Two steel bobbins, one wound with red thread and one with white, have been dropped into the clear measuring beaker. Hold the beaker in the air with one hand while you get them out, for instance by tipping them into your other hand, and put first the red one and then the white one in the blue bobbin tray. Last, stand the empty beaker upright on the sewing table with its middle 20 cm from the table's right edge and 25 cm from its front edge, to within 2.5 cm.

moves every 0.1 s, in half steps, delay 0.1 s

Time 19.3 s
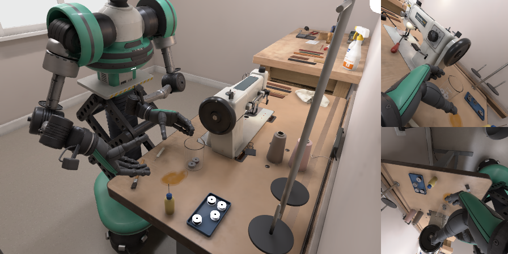C533 R475608381593503537497600498096t515488623i521606624m504606625r487607622l472604602e385613429 L496624430543531415411500455092t515507625i521400625m504400625r488399622l472400605e486619534

L501500502500498500500
hold
hold
hold
L512510495
L526520486
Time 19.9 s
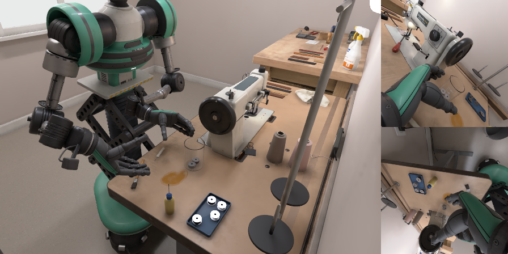C533 R475608381593504537497600498096t515488623i521606624m504606625r487607622l472604602e385612429 L496625431544531416411500454092t515507625i521400625m504400625r488399622l472400605e485619535

L543532478
L550536471
L548534464
L538526462e512490470
L527516467
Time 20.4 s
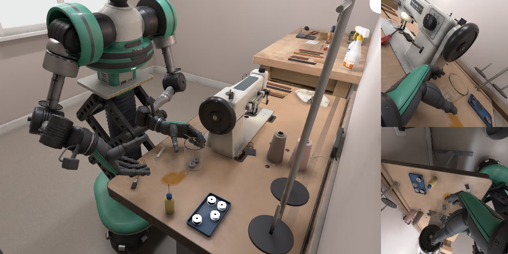C533 R475608381593504537497600498096t515488623i521606624m504606625r487607622l472604602e385612429 L507633423544531416411500453092t515507625i521400625m504400625r488399622l472400605e487618532

L516508475
L507502487
hold
L500500500
hold
Lt500499500i500503500m500503500r500503500l500499500
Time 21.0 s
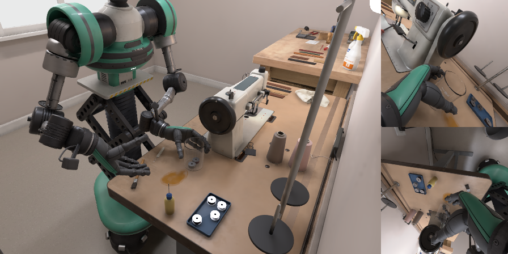C533 R475608381593504537497600498096t515488623i521606624m504606625r487607622l472604602e385613429 L510635419544531416411500454092t515507625i521400625m504400625r488399622l472400605e488617527

L500500498t500497500i500505500m500505500r500505500l500501501
L501500496t500497500i500505500m500505500r500505500
L501500496t500497500i500505500m500505500r500505500l500504502
Lt500497500i500505500m500505500r500505500
Lt500497500i500505500m500505500r500505500
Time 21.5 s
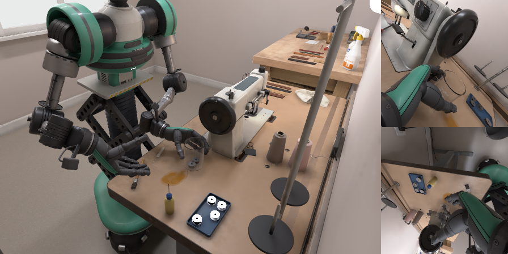C533 R475608381593504537497600498096t515488623i521606624m504606625r487607622l472604602e385613429 L510635418544531416411500454081t515503625i521407625m504406625r488406622l472402606e488617527

Lt500497500i500505500m500505500r500505500l501504502
Lt500497500i500505500m500505500r500505500
Rt522513500i500498501m500503500r500503499l500498501 Li500505500m500505500r500505500l500504502
Rt522521502 Lt500497499i500505500m500505500r500505500l500503501
Rt519536501 Li500505500m500505500r500505500l500504501
